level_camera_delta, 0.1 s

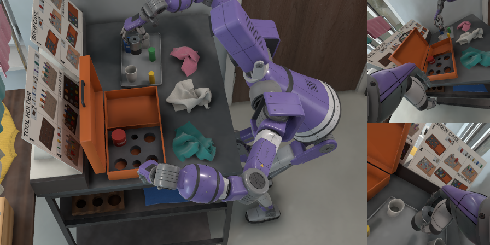R -234 1578 1570, 0 100 0, -100 0 3, 41, tips 15 19 124, 24 74 125, 6 75 125, -10 42 56. L -120 1524 852, 0 100 0, 60 0 -80, 32, tips 15 -23 124, 21 -70 126, 4 -70 125, -12 -70 122. Base. Camera 2507, -1 81 58, 100 2 0

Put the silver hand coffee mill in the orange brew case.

R498477466501497499485t501517496i499491498m501490497r500500500 L500501500500500500499t500500500m500500500r500499500
